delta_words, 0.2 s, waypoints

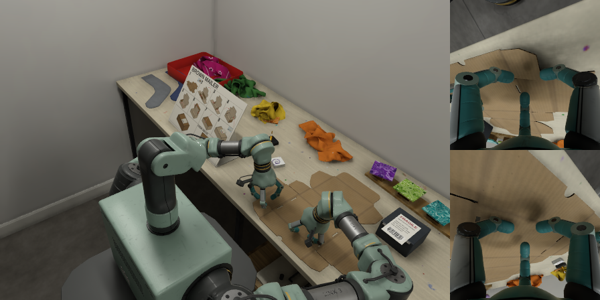R 307 970 751, -14 93 33, -56 -35 75, 40, tips 0 -28 132, 24 14 133, -24 14 133. L 182 955 871, 16 98 -15, -73 22 65, 45, tips 0 35 135, 24 -14 133, -24 -14 132. Base. Camera 984, 2 63 77, 100 -3 0

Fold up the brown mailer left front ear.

R left 2 down 9 tipaway 1 tipleft 1 open 3t500496503i501501500m499501500 L right 10 up 15 near 15 tipaway 0 close 17t500487495i500499499m500500500 B500501500
